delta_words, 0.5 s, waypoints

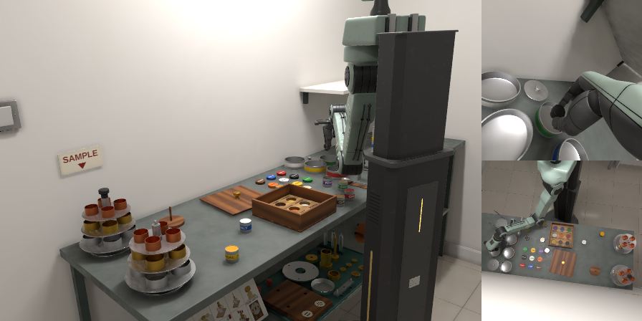R 429 531 2016, 1 98 19, 5 -19 98, 15, tips 19 32 148, 20 78 150, 8 54 76, -13 52 67. Camera 657, -1 28 96, 100 4 0

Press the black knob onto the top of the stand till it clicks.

R left 164 up 22 near 110 tipnear 6 ccw 20 close 14t501515496i502484495m500499501r500500500
